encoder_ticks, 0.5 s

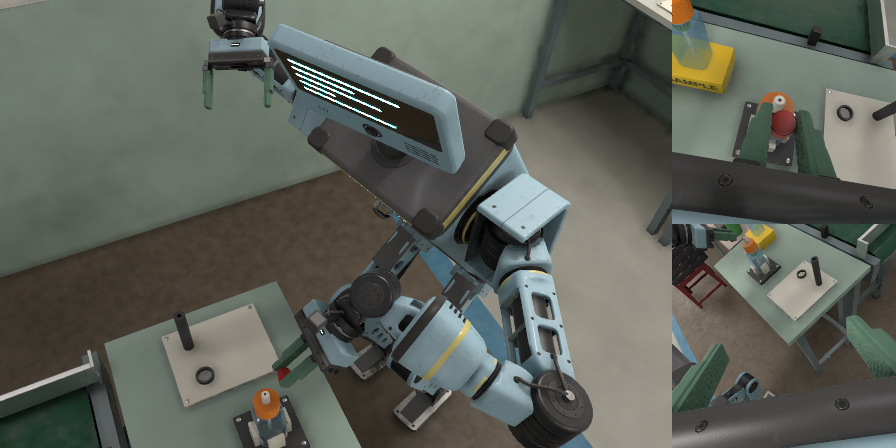R joints 62 88 38 133 -49 82 21, 316 -279 366, 52 60 -60, 68 -72 -13, 110. L joints 124 53 -71 129 -122 79 61, 555 173 197, 73 -21 -65, -27 -96 1, 22. Torso joints 270. Base. Camera 822 595 1109, -44 -50 -74, -76 65 1
2752,3049,2484,3558,1490,2976,2291,110,3454,2647,1245,3518,655,2950,2741,22,270,0,0,2048

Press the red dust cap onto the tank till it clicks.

2751,3049,2483,3557,1490,2976,2290,110,3450,2631,1243,3485,648,2943,2727,0,270,0,0,2048
